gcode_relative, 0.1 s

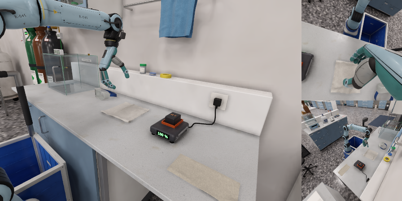R 275 527 215, 22 48 -85, -26 -81 -53, 70, tips 18 11 148, 25 99 149, 5 99 149, -15 100 145, -33 103 130. Camera 828 45 366, -56 76 -33, 80 60 5

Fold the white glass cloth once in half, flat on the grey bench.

M2
